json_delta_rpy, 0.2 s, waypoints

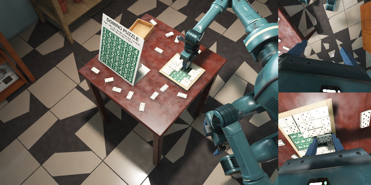R 319 -371 759, 0 1 -100, -79 -61 0, 47. L 395 131 960, 0 0 -100, 0 100 0, 110. Base. Camera 690 407 1879, -6 -50 -86, -98 18 -4

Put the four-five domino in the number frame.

{"right": {"position": {"x": -0.9, "y": -3.9, "z": -7.8}, "rotation": {"roll": -0.6, "pitch": -0.3, "yaw": 0.3}, "grip": 0.34}, "base": {"forward": -0.2, "left": -0.6, "turn_left": 0.0}}
